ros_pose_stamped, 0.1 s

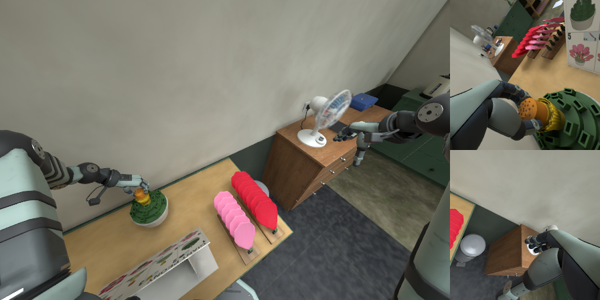R 456 -329 521, 0 0 -100, 100 0 0, 81, tips 13 -10 103, 18 89 104, 3 90 105, -11 90 102. L 452 380 241, -1 0 -100, -45 89 0, 28, tips 13 -18 104, 22 -58 106, 6 -57 106, -8 -36 47. Base. Camera 141 9 824, 70 2 -71, 3 -100 0
right_pose: {position: {x: 0.4558, y: -0.3288, z: 0.5207}, orientation: {x: -0.707, y: -0.707, z: 0.002, w: 0.000}}
right_gripper: {position: 0.0806}
right_thumb: {thumb_x: 0.0125, thumb_y: -0.0103, thumb_z: 0.1033}
right_index: {index_x: 0.0178, index_y: 0.0890, index_z: 0.1043}
right_middle: {middle_x: 0.0033, middle_y: 0.0896, middle_z: 0.1053}
right_ring: {ring_x: -0.0106, ring_y: 0.0899, ring_z: 0.1022}
left_pose: {position: {x: 0.4518, y: 0.3801, z: 0.2411}, orientation: {x: 0.230, y: -0.973, z: 0.000, w: 0.003}}
left_gripper: {position: 0.0277}
left_thumb: {thumb_x: 0.0129, thumb_y: -0.0176, thumb_z: 0.1045}
left_index: {index_x: 0.0215, index_y: -0.0584, index_z: 0.1057}
left_middle: {middle_x: 0.0057, middle_y: -0.0574, middle_z: 0.1059}
left_ring: {ring_x: -0.0083, ring_y: -0.0358, ring_z: 0.0472}
base: {forward: 0.0000, left: 0.0000, turn_left: 0.000}

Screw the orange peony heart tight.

right_pose: {position: {x: 0.4538, y: -0.3303, z: 0.5210}, orientation: {x: -0.707, y: -0.707, z: 0.001, w: 0.001}}
left_pose: {position: {x: 0.4302, y: 0.3618, z: 0.2511}, orientation: {x: 0.168, y: -0.986, z: -0.001, w: 0.006}}
left_gripper: {position: 0.0131}
left_thumb: {thumb_x: 0.0171, thumb_y: -0.0534, thumb_z: 0.0892}
left_index: {index_x: 0.0178, index_y: -0.0386, index_z: 0.0986}
left_middle: {middle_x: 0.0047, middle_y: -0.0394, middle_z: 0.0973}
left_ring: {ring_x: -0.0082, ring_y: -0.0351, ring_z: 0.0478}
base: {forward: -0.0001, left: 0.0000, turn_left: 0.000}
